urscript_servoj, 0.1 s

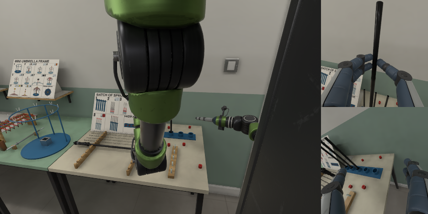R joints -13 17 77 80 -59 37, 699 66 908, 77 51 -39, 41 -86 -30, 126, tips 0 -75 146, 12 74 147, -12 74 147. L joints 27 18 126 58 -70 60, 659 379 1251, 97 24 0, 24 -97 -1, 8, tips 0 13 146, 12 -12 147, -12 -11 147. Torso joints 598. Base. Camera -180 155 1364, 89 21 -40, 22 -97 -2
servoj([-0.2332, 0.2913, 1.3451, 1.3990, -1.0219, 0.6484]) # right
rq_move(0) # right
set_thumb([0.000, -0.075, 0.146]) # right
set_index([0.012, 0.074, 0.147]) # right
set_middle([-0.012, 0.074, 0.147]) # right
servoj([0.4653, 0.3186, 2.2054, 1.0099, -1.2184, 1.0471]) # left
rq_move(240) # left
set_thumb([0.000, 0.013, 0.146]) # left
set_index([0.012, -0.012, 0.147]) # left
set_middle([-0.012, -0.011, 0.147]) # left
set_torso([0.598])
set_base([0.000, 0.000, 0.0000])

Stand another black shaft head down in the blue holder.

servoj([-0.2328, 0.2913, 1.3451, 1.3993, -1.0228, 0.6484]) # right
servoj([0.2951, 0.3300, 2.1545, 0.8681, -1.1121, 1.0801]) # left
rq_move(255) # left
set_thumb([0.000, 0.008, 0.145]) # left
set_index([0.012, -0.008, 0.145]) # left
set_middle([-0.012, -0.008, 0.145]) # left
set_base([0.000, 0.000, 0.0001])
